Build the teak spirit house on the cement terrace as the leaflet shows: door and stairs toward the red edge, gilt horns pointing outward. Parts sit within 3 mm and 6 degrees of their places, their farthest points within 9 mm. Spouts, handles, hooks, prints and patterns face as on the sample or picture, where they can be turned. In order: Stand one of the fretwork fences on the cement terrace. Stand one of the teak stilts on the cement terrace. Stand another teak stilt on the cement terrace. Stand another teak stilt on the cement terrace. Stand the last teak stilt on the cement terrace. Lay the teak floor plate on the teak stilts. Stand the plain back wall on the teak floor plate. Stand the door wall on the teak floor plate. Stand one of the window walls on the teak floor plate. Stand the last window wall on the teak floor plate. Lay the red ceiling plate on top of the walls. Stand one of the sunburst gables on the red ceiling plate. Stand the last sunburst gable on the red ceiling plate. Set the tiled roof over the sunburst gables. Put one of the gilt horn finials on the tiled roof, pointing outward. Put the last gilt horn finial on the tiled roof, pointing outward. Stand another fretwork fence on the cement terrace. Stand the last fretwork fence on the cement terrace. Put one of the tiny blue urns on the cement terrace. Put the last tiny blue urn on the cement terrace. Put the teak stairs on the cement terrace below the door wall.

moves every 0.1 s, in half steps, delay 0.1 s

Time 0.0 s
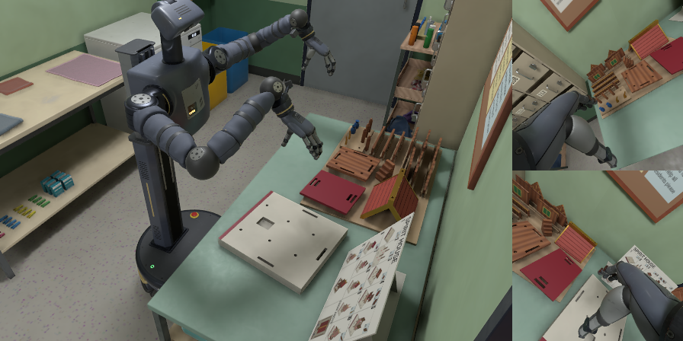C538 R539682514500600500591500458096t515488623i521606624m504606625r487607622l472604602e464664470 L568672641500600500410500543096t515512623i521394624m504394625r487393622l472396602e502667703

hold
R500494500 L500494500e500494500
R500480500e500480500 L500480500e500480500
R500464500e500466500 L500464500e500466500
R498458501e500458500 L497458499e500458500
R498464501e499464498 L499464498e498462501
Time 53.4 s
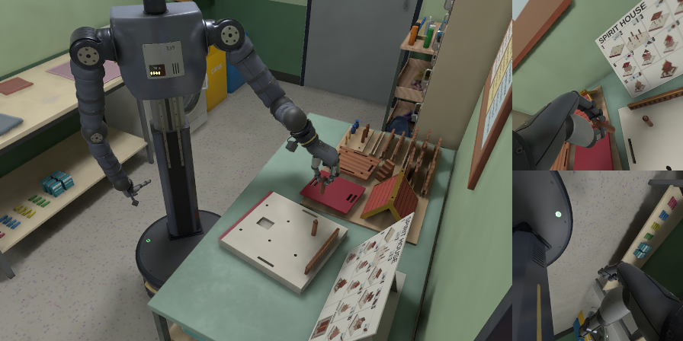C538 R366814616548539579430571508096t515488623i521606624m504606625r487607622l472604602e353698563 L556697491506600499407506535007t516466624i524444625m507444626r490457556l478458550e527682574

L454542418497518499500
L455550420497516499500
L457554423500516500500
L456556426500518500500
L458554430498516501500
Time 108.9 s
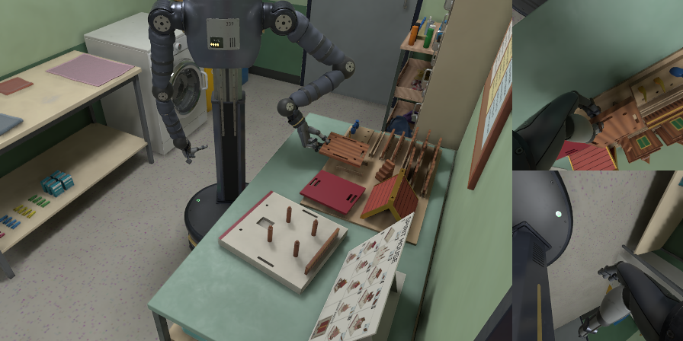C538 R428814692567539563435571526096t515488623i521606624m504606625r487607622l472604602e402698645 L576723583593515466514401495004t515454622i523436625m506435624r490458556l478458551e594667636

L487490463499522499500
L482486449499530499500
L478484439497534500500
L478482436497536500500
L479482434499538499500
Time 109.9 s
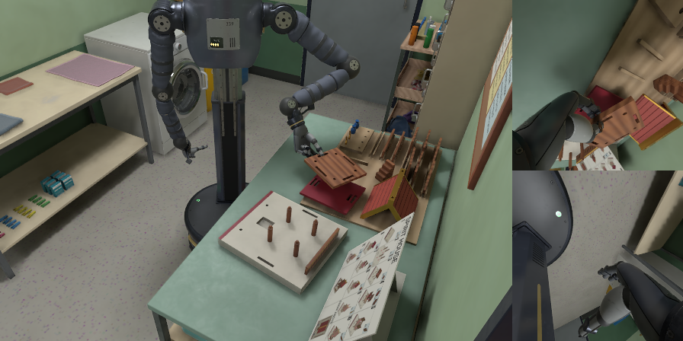C538 R428814692567539563435571526096t515488623i521606624m504606625r487607622l472604602e402698645 L563715549557512419508401492004t515454622i523436625m506435624r490458556l478458551e596663626

L481492433497536500500
L482494434497538500500
L482496437499538499500
L483498439499538499500
L484498443497538500500
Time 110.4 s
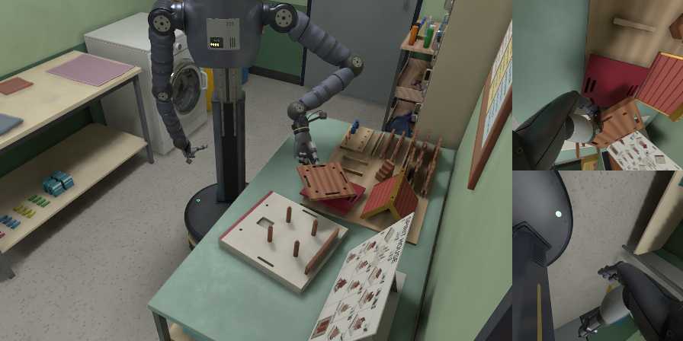C538 R428814692567539563435571526096t515488623i521606624m504606625r487607622l472604602e402698645 L558714532529510405505401491004t515454622i523436625m506435624r490458556l478458551e598659621

L486498444497538500500
L485500440497538500500t503479490m500510496r500499499
L483500436499538499500
L481502433499538499500
L478500427497538500500
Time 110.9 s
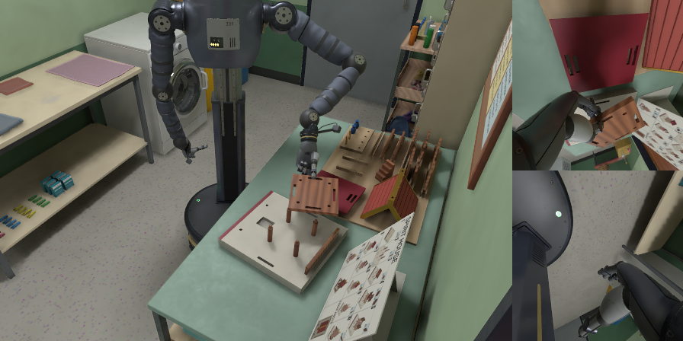C538 R428814692567539563435571526096t515488623i521606624m504606625r487607622l472604602e402698645 L551714513491508401500400492004t515454622i523436625m506435624r490457556l478458551e599655615

L477500423497538500500
L477498420499536499500
L476498429500530500500
L480498439500526500500
L482500446497524500500
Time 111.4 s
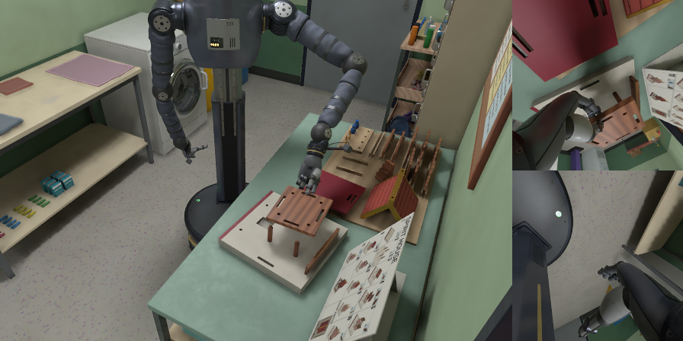C538 R428814692567539563435571526096t515488623i521606624m504606625r487607622l472604602e402698645 L544714493460506409498400494003t515454622i523436625m507435624r490457555l478458551e594648598

L487498457497518500500
L492496472499512499500
L500496486
hold
hold
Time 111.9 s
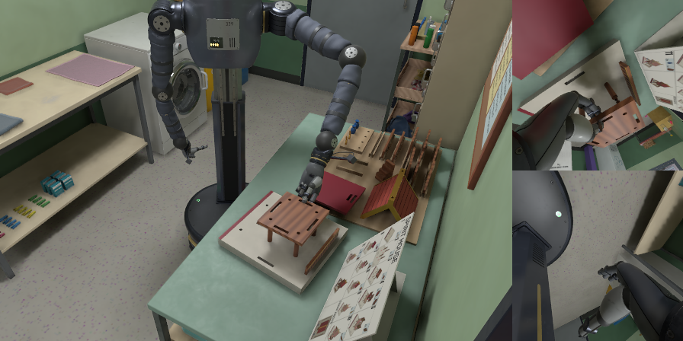C538 R428814692567539563435571526096t515488623i521606624m504606625r487607622l472604602e402698645 L541713484449505414497400496003t515454622i523436625m507435624r490457555l478458551e586634581

hold
hold
hold
L500508500500502503500
L503518503
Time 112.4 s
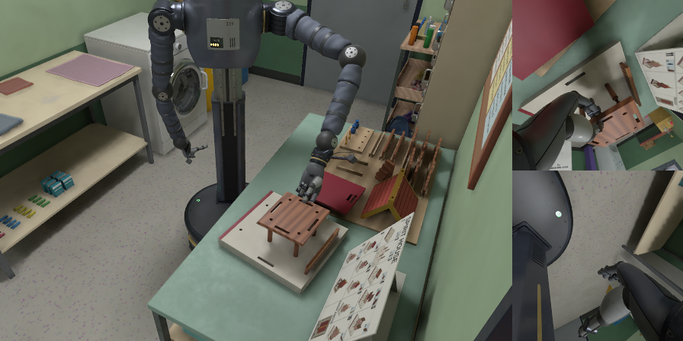C538 R428814692567539563435571526096t515488623i521606624m504606625r487607622l472604602e402698645 L541714485449505414497400496003t515454622i523436625m507435624r490457555l478458551e586634580

L504522502500502503500
L504524502
L501520501500502500500
L501518501503502497500
L500514500e490502493
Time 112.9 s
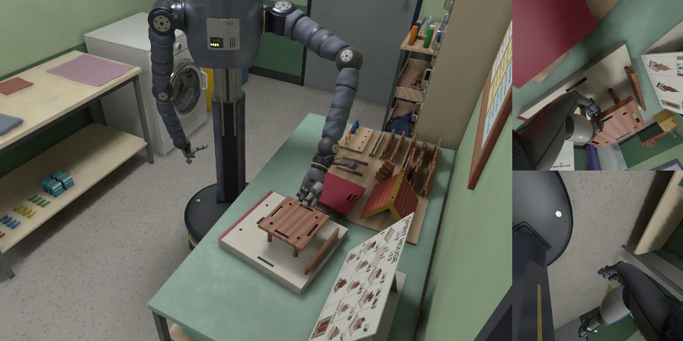C538 R428814692567539563435571526096t515488623i521606624m504606625r487607622l472604602e402698645 L542720485447505415498400495003t515454622i523436625m507435624r490457555l478458551e583635577

L499512499504500499500e494506497
L500508500e497504497
hold
hold
hold
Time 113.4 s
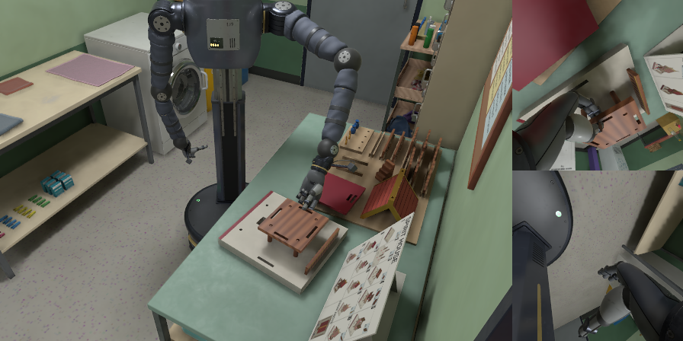C538 R428814692567539563435571526096t515488623i521606624m504606625r487607622l472604602e401698644 L542722485447508416497400493003t515454622i523436625m506435624r490457555l478458551e581635576

L500502500t502484492i499510497m499507497
Lt501495498i500503499m500503499
L499500501t500501500i500499500m500499500
L497500500t500502500i500498500m500498500
Lt500503500i500497500m500496500
Lt500504500i500496500m500496500
Lt500516501i500493500m500493501r500502504l500502504
L501500501501500501500t500516501i500496500m500496501r500501503l500501503
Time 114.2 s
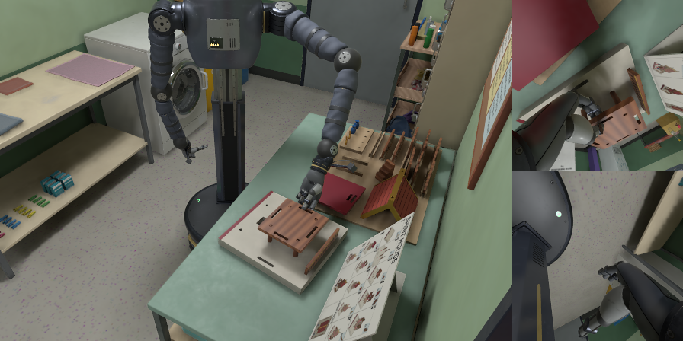C538 R428814692567539563435571526096t515488623i521606624m504606625r487607622l472604602e401698644 L542722485447508416497400493011t515458623i523432625m506432624r490457555l478458551e581636576

L508498512504500499500i500500501m500499501r500502507l501502506
L515496524509502495500t500506501i500504501m500504501r500501504l500500503
L527496546517502489500l500500503
L530492560523502486500r500500502l500500502
L509488553513508496500r500500502
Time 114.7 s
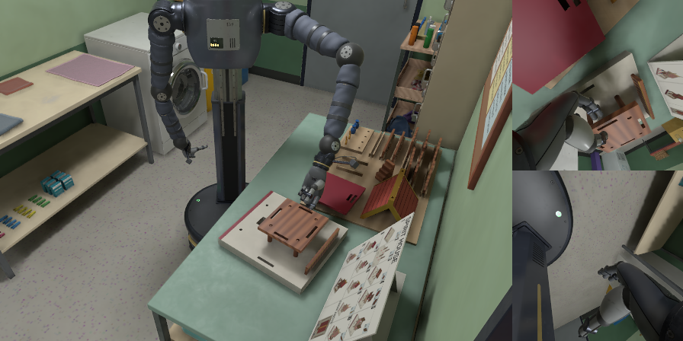C538 R428814692567539563435571526096t515488623i521606624m504606625r487607622l472604602e401698644 L545722491447516417493401485028t515475624i523431626m506431625r490459562l478460557e583629576

L478486538500518508500r500500502
L455484526494524517500r500500502l500500501
L443478518490526521500r500500502e514516517
L447474520487526521500e518522519
L461474523487528518500l501501501e516516520
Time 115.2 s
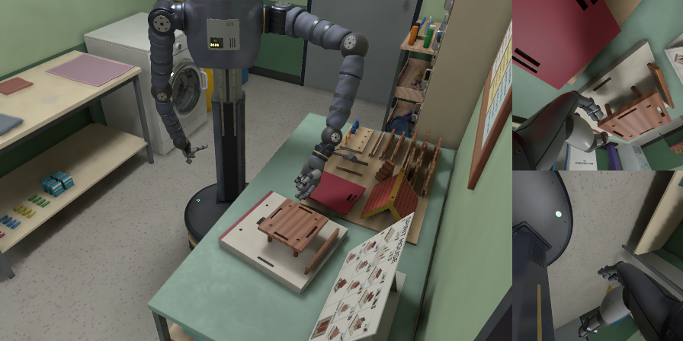C538 R428814692567539563435571526096t515488623i521606624m504606625r487607622l472604602e402698645 L538717501433512427498401485028t515475625i523432626m506432625r490460565l478460559e586624578

L471472528485530514500e516510520
L481472532486532511500e516506520
L495474535486532505500e519498523
L512478538489532500500e521494525
L529482542490532493500e523488527
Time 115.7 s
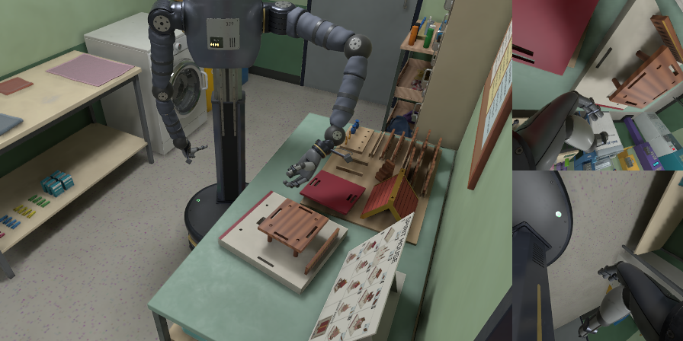C538 R428814692567539563435571526096t515488623i521606624m504606625r487607622l472604602e402698645 L530710509416496446507400496028t515475625i523432626m506432625r490460566l479461560e591626584

L544488544491530484500e526484533
L561496544495526477500e527480537
L572500541498522472500e529476542
L584504539499516467500e527480543
L587506536504512466500e526484545
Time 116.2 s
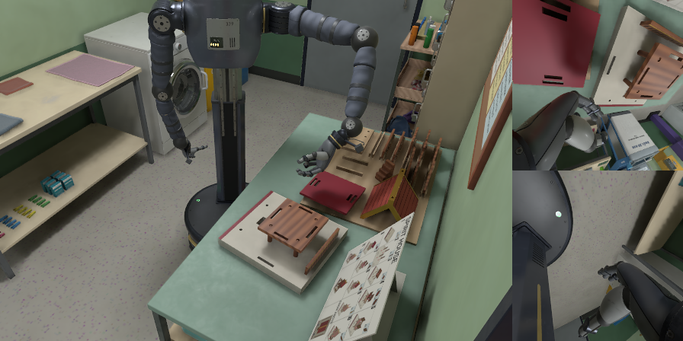C538 R428814692567539563435571526096t515488623i521606624m504606625r487607622l472604602e402698645 L544707523404509472490401503028t515475625i523432626m506432625r490460566l479461560e598621593

L588504532504510466500e523486544
L590502528502508465500e522490543
L593500525505504465500e520494544
L593496522507500463500e519498546
L593492522507500463500e513500546
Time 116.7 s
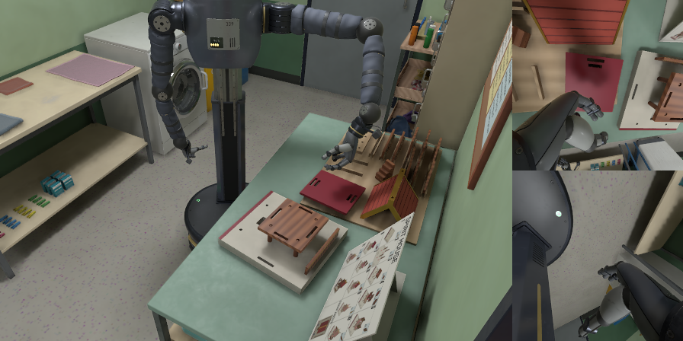C538 R428814692567539563435571526096t515488623i521606624m504606625r487607622l472604602e401698645 L566710531409537480462407502028t515475625i523432626m506432625r490460566l479461560e605618606

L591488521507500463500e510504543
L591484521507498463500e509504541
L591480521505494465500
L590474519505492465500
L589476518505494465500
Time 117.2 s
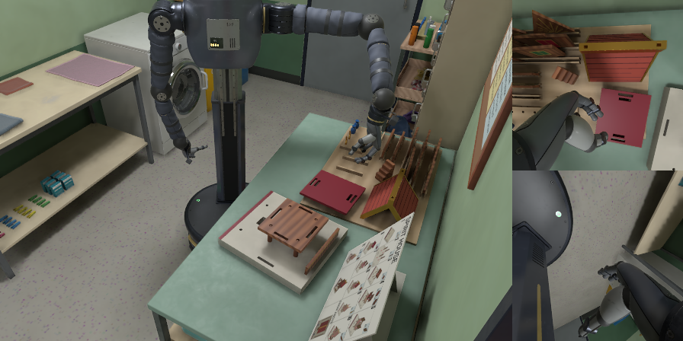C538 R428814692567539563435571526096t515488623i521606624m504606625r487607622l472604602e401698644 L595707538429568482431428495028t515475625i523432626m506432625r490460566l479461560e608618617

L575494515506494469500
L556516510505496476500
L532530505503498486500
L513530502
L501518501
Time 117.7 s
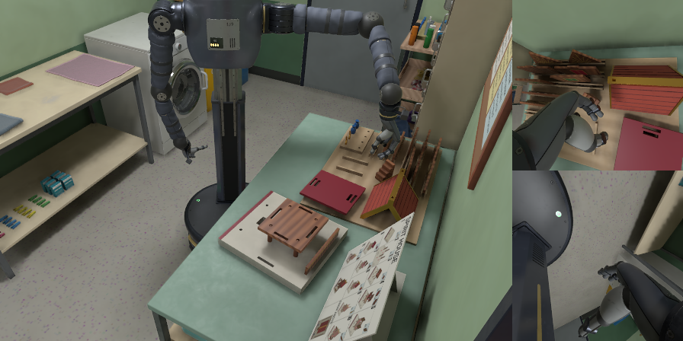C538 R428814692567539563435571526096t515488623i521606624m504606625r487607622l472604602e401698644 L614708542449584482416447488028t515475625i523432626m506432625r490460566l479461560e609618620

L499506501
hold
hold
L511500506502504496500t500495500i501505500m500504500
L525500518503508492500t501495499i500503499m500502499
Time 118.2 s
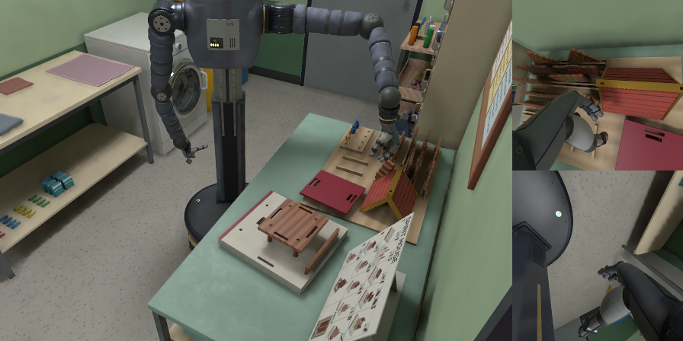C538 R428814692567539563435571526096t515488623i521606624m504606625r487607622l472604602e401698644 L614711542449584482416447488028t515475625i523432626m506432625r490460566l479461560e609619619

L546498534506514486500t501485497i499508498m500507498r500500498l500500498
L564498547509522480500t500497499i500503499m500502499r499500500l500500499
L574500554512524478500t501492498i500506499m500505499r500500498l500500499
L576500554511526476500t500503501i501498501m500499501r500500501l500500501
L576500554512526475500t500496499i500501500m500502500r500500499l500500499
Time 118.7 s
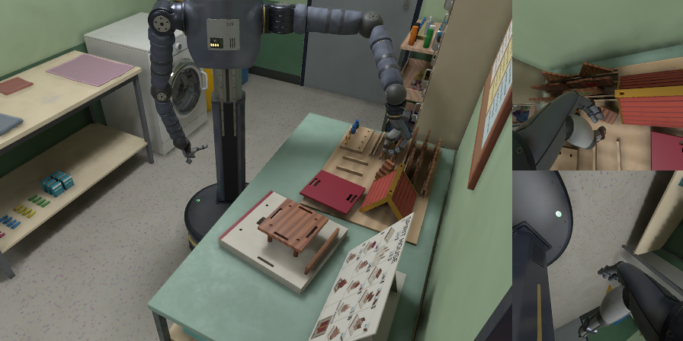C538 R428814692567539563435571526096t515488623i521606624m504606625r487607622l472604602e401698644 L626711550459591493409458497012t515465623i523439624m506437624r490460565l479461558e610619625

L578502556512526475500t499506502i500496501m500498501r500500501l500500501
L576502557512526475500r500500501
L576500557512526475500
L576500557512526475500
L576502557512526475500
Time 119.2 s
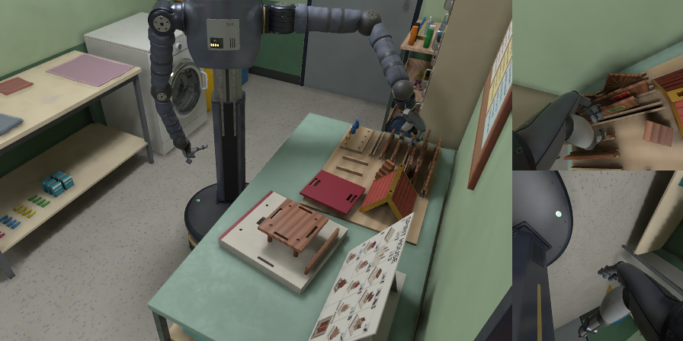C538 R428814692567539563435571526096t515488623i521606624m504606625r487607622l472604602e401698644 L651711568484598513404482520017t515469624i523437625m506437625r490460566l478461559e611620634

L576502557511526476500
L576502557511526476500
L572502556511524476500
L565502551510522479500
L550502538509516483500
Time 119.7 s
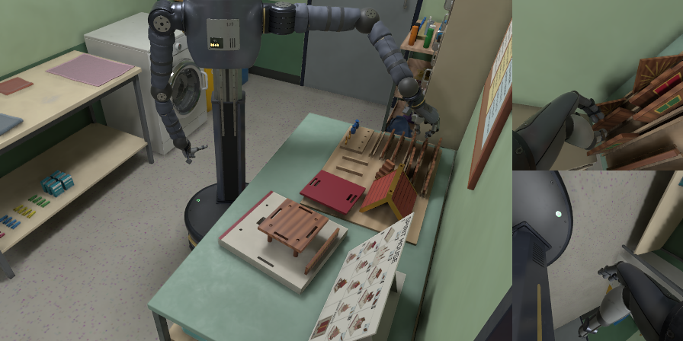C538 R428814692567539563435571526096t515488623i521606624m504606625r487607622l472604602e401698644 L671712583508597524408498540018t515469625i523437625m506437625r490460566l478461559e610620641

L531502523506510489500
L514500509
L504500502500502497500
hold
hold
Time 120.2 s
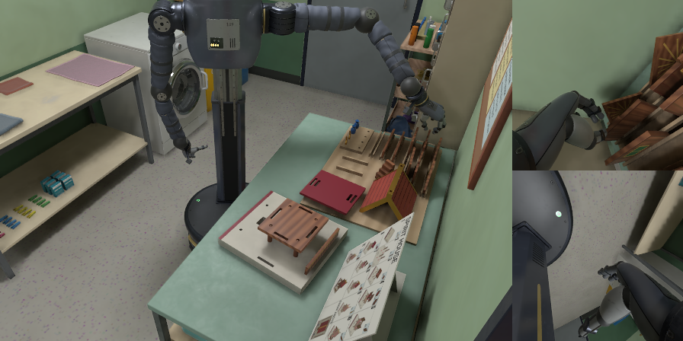C538 R428814692567539563435571526096t515488623i521606624m504606625r487607622l472604602e401698644 L681712590522594527414505550018t515469625i523437625m506437625r490460566l478461559e610620642

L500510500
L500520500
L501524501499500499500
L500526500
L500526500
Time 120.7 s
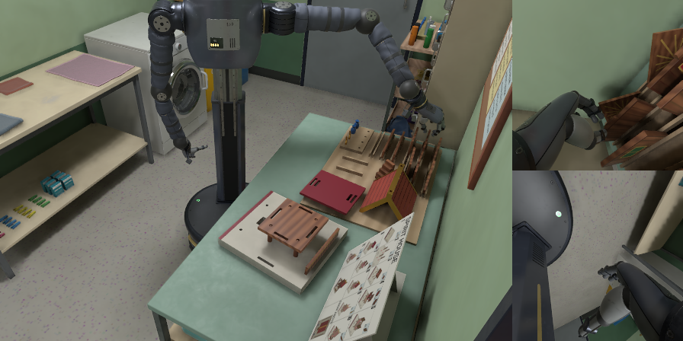C538 R428814692567539563435571526096t515488623i521606624m504606625r487607622l472604602e401698644 L681716590522594527414506550018t515469625i523437625m506437625r490460566l478461559e611621639

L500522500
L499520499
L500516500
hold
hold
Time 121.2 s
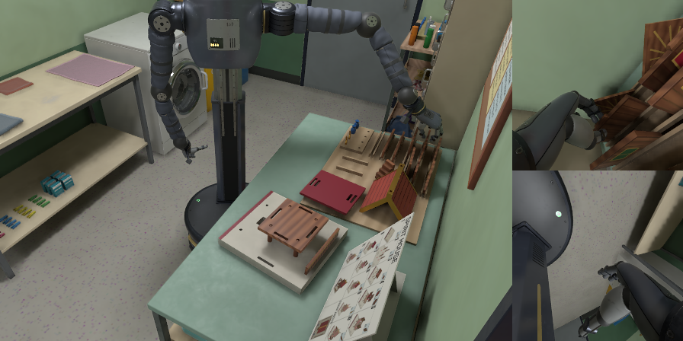C538 R428814692567539563435571526096t515488623i521606624m504606625r487607622l472604602e401698644 L681722590522594527414506550018t515469625i523437625m506437625r490460566l478461559e610622632

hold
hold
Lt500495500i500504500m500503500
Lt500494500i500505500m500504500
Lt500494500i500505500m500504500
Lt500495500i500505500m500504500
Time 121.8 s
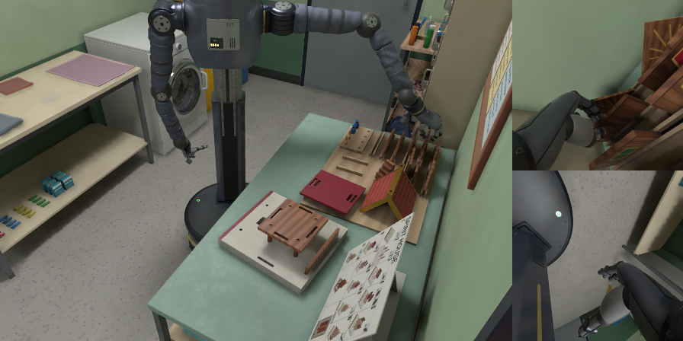C538 R428814692567539563435571526096t515488623i521606624m504606625r487607622l472604602e401698644 L681722590522594527414506550010t515465625i523440625m506440625r490460566l478461559e610622632

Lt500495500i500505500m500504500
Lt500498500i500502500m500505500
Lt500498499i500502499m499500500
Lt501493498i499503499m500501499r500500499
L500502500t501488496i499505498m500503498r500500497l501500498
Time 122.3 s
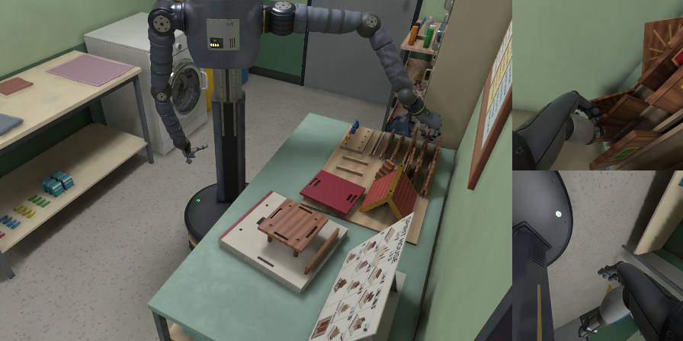C538 R428814692567539563435571526096t515488623i521606624m504606625r487607622l472604602e401698644 L681722590522594527414506550006t515464625i524443626m506443626r490460566l478461559e610622632

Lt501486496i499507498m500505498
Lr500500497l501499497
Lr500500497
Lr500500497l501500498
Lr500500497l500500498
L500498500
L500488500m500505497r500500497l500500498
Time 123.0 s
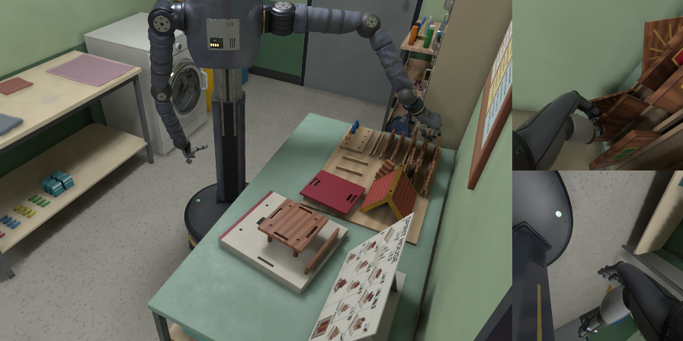C538 R428814692567539563435571526096t515488623i521606624m504606625r487607622l472604602e401698644 L681722590523594527414506550003t515461625i524443626m506443625r490460561l479460556e610622632

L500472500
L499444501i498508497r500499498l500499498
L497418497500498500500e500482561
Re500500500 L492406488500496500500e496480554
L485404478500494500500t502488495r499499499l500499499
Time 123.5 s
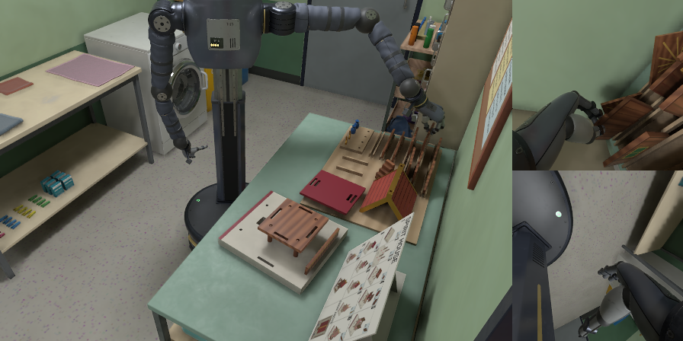C538 R428814692567539563435571526096t515488623i521606624m504606625r487607622l472604602e402698645 L681713590522594527414506550003t515462625i524444626m507442625r490459558l479460553e610620642

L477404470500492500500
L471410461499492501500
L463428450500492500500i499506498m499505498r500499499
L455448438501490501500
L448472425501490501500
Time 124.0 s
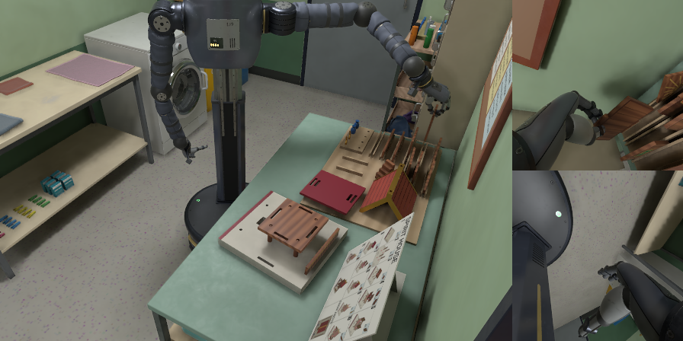C538 R428814692567539563435571526096t515488623i521606624m504606625r487607622l472604602e401698644 L674686581520594528410507544003t515462624i524444626m507443624r490458557l478458552e610617648

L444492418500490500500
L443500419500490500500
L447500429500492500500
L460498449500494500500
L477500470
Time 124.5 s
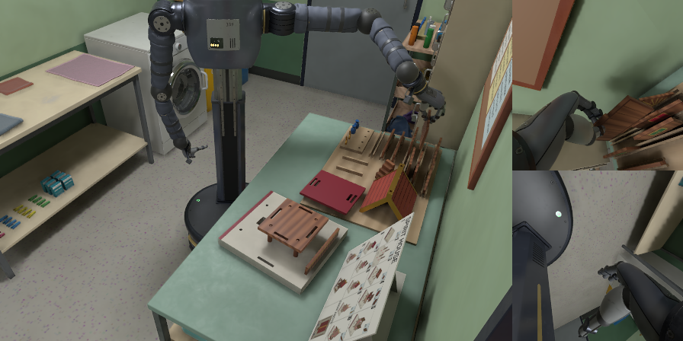C538 R428814692567539563435571526096t515488623i521606624m504606625r487607622l472604602e401698644 L659683560517594530407506535003t515462624i524444626m506443625r490458556l478458551e611619632

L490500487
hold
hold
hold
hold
